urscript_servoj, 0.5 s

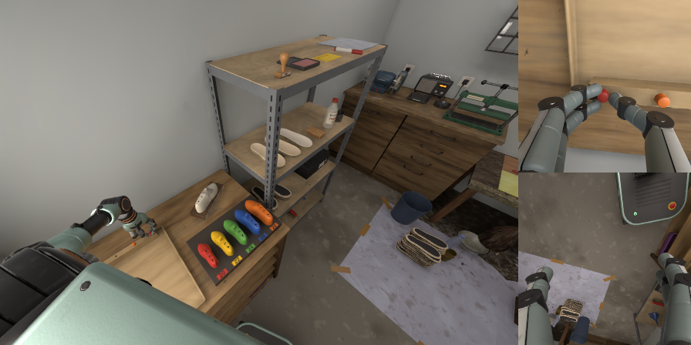R joints -45 8 131 0 -86 -76, 181 -280 937, 1 -10 -99, 15 98 -10, 126, tips 0 -75 146, 12 74 147, -12 74 147. L joints -8 53 56 66 -60 -59, 315 644 880, 7 -4 -100, -89 45 -8, 7, tips 0 13 146, 12 -11 147, -12 -11 147. Torso joints 917. Base. Camera 125 29 1680, 65 24 -72, 35 -94 0
servoj([-0.7833, 0.1447, 2.2940, 0.0026, -1.5055, -1.3194]) # right
rq_move(0) # right
set_thumb([0.000, -0.075, 0.146]) # right
set_index([0.012, 0.074, 0.147]) # right
set_middle([-0.012, 0.074, 0.147]) # right
servoj([-0.1433, 0.9183, 0.9820, 1.1574, -1.0552, -1.0239]) # left
rq_move(240) # left
set_thumb([0.000, 0.013, 0.146]) # left
set_index([0.012, -0.011, 0.147]) # left
set_middle([-0.012, -0.011, 0.147]) # left
set_torso([0.917])
set_base([0.000, 0.000, 0.0000])

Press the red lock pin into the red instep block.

servoj([-0.7842, 0.1454, 2.2943, 0.0031, -1.5048, -1.3188]) # right
servoj([-0.2017, 0.9668, 1.0562, 1.2040, -1.0552, -0.9772]) # left
rq_move(255) # left
set_thumb([0.000, 0.005, 0.142]) # left
set_index([0.012, -0.002, 0.144]) # left
set_middle([-0.012, -0.004, 0.144]) # left
